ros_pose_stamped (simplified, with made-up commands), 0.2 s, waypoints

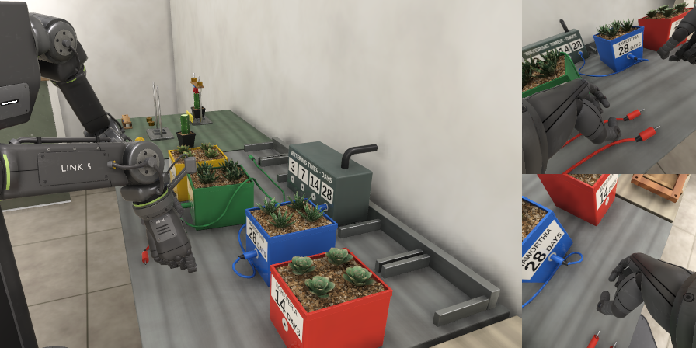R 517 50 889, -11 61 -79, 62 -58 -53, 11, tips 14 23 91, 15 56 91, 5 37 63, -8 34 55, -18 33 50. L 393 138 867, 26 -35 -90, -80 -60 0, 11, tips 15 -23 90, 15 -56 92, 6 -37 62, -8 -34 55, -17 -33 50. Base. Camera 871 -468 1300, -36 85 -38, 92 39 1
right_pose: {position: {x: 0.5173, y: 0.0495, z: 0.8886}, orientation: {x: -0.888, y: -0.326, z: -0.058, w: 0.321}}
right_gripper: {position: 0.0112}
right_thumb: {thumb_x: 0.0145, thumb_y: 0.0228, thumb_z: 0.0905}
right_index: {index_x: 0.0147, index_y: 0.0562, index_z: 0.0912}
right_middle: {middle_x: 0.0053, middle_y: 0.0370, middle_z: 0.0627}
right_ring: {ring_x: -0.0079, ring_y: 0.0343, ring_z: 0.0552}
right_little: {little_x: -0.0179, little_y: 0.0327, little_z: 0.0497}
left_pose: {position: {x: 0.3931, y: 0.1383, z: 0.8667}, orientation: {x: 0.870, y: -0.438, z: 0.201, w: 0.101}}
left_gripper: {position: 0.0109}
left_thumb: {thumb_x: 0.0145, thumb_y: -0.0227, thumb_z: 0.0904}
left_index: {index_x: 0.0147, index_y: -0.0560, index_z: 0.0920}
left_middle: {middle_x: 0.0056, middle_y: -0.0365, middle_z: 0.0622}
left_ring: {ring_x: -0.0083, ring_y: -0.0339, ring_z: 0.0553}
left_little: {little_x: -0.0175, little_y: -0.0332, little_z: 0.0497}
base: {forward: 0.0000, left: 0.0000, turn_left: 0.000}

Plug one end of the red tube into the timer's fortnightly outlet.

right_pose: {position: {x: 0.5179, y: 0.0500, z: 0.8884}, orientation: {x: -0.888, y: -0.326, z: -0.058, w: 0.320}}
right_gripper: {position: 0.0116}
right_thumb: {thumb_x: 0.0147, thumb_y: 0.0222, thumb_z: 0.0904}
right_index: {index_x: 0.0147, index_y: 0.0561, index_z: 0.0912}
right_middle: {middle_x: 0.0054, middle_y: 0.0370, middle_z: 0.0631}
right_ring: {ring_x: -0.0080, ring_y: 0.0343, ring_z: 0.0547}
right_little: {little_x: -0.0178, little_y: 0.0327, little_z: 0.0495}
left_pose: {position: {x: 0.3950, y: 0.1377, z: 0.8639}, orientation: {x: 0.871, y: -0.436, z: 0.204, w: 0.100}}
left_index: {index_x: 0.0147, index_y: -0.0561, index_z: 0.0920}
left_middle: {middle_x: 0.0054, middle_y: -0.0366, middle_z: 0.0616}
left_ring: {ring_x: -0.0083, ring_y: -0.0342, ring_z: 0.0554}
left_little: {little_x: -0.0181, little_y: -0.0332, little_z: 0.0496}
